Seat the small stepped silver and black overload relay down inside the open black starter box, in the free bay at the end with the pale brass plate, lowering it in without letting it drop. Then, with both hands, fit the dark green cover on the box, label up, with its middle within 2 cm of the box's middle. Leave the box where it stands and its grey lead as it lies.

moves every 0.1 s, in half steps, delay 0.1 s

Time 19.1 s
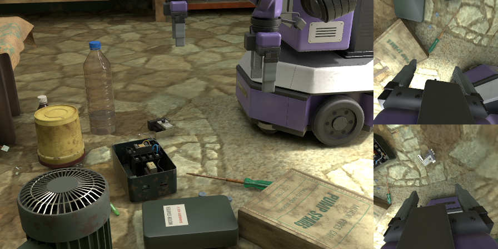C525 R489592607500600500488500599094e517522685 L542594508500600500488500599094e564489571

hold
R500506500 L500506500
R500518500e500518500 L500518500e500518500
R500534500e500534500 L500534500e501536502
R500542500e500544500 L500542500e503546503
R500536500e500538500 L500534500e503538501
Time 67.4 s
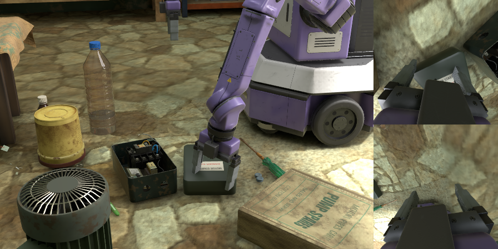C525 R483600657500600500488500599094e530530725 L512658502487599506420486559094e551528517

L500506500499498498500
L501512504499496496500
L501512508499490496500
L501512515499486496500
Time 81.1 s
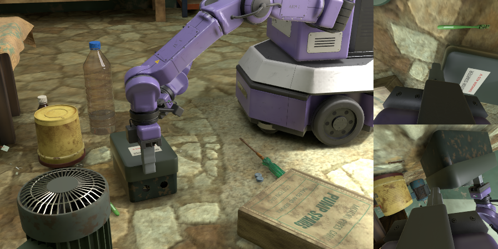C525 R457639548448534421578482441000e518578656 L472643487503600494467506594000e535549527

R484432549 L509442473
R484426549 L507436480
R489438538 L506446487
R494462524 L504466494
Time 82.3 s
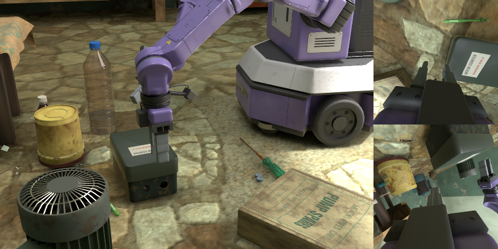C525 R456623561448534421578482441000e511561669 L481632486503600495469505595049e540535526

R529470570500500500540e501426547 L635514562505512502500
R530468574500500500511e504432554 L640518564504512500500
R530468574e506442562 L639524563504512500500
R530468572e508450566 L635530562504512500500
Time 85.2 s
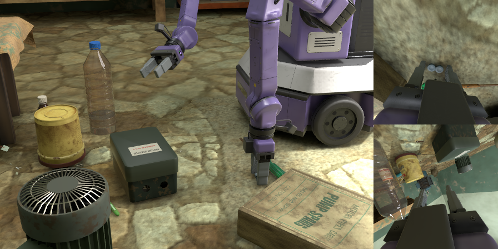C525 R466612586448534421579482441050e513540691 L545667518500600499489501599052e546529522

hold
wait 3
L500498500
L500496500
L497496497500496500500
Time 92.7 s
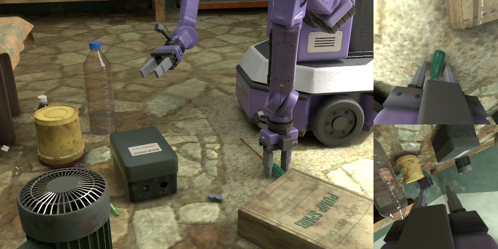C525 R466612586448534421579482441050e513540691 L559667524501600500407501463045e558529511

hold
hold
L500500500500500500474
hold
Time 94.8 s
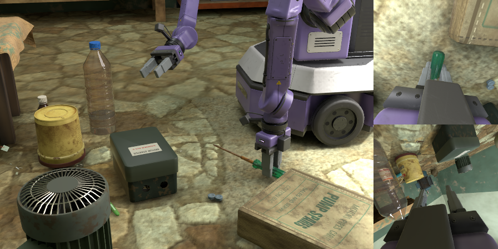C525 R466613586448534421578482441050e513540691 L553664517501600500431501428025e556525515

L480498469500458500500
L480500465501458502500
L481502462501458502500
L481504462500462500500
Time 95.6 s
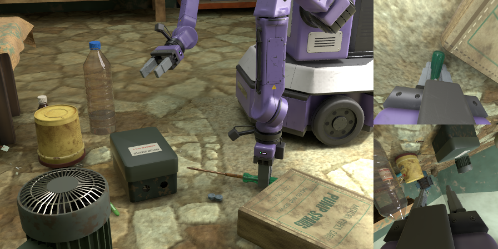C525 R466612586448534421579482441050e513540691 L547666506500600501468501405025e550528519

L495508493500496500500
hold
hold
hold
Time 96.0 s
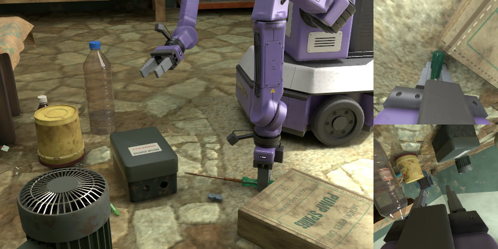C525 R466612586448534421579482441050e513540691 L547667505501600501470501405025e549529519

hold
L500500500500500500520
hold
hold
hold
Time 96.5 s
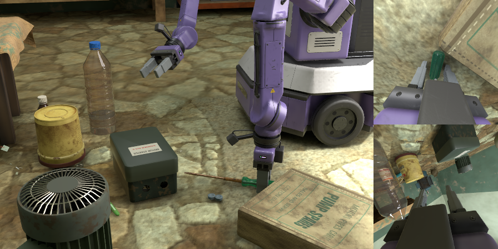C525 R466613586448534421579482441050e513540691 L546667505501600501470501405045e549529519

hold
L500498500
L500494500
L500486500
L500476500
L502460499
L500442496
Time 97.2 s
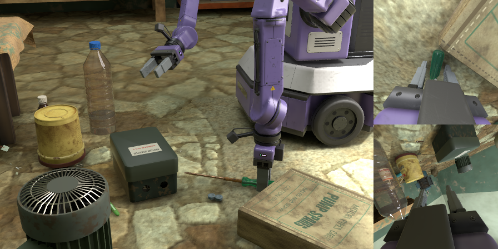C525 R466612586448534421579482441050e513540691 L547664505501600501470501405045e549526522

L498426488
L497416480
L498408471
L497404463
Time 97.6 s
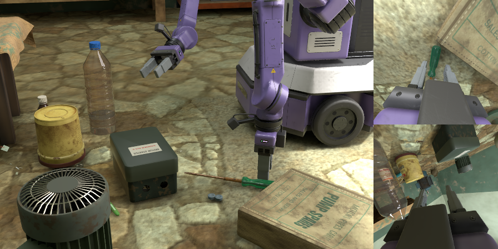C525 R466613586448534421579482441050e513540691 L546651503500600501470501405045e548516533

L495402459
L496408461
L496424467
L498446477
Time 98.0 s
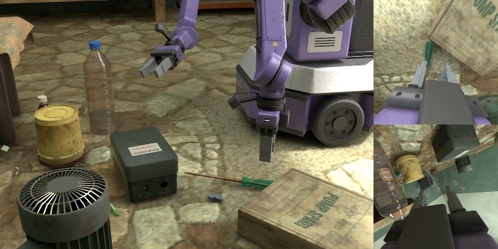C525 R466612586448534421579482441050e513540691 L546635496500600500470501405045e550509543

L499470485
hold
hold
hold
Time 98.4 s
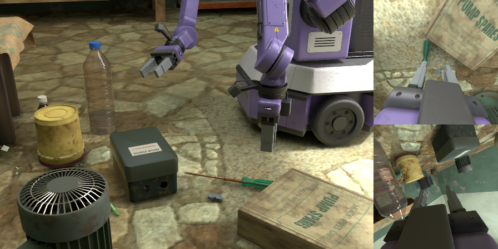C525 R466612586448534421579482441050e513540691 L545629494501600501470501405045e551508545

hold
hold
hold
hold
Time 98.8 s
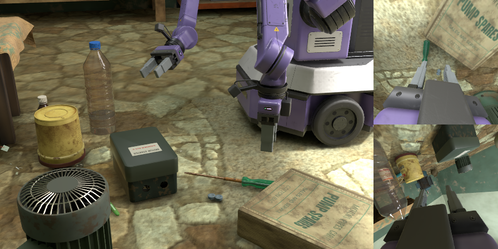C525 R466612586448534421579482441050e513540691 L545629494501600501470501405045e551508545

hold
hold
hold
hold
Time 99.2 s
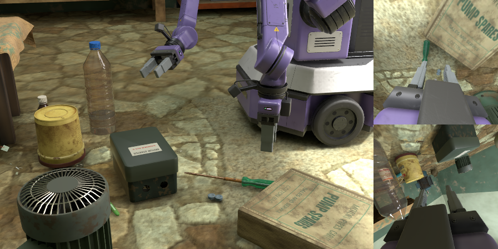C525 R466612586448534421579482441050e513540691 L545629494501600501470501405045e551508545

done
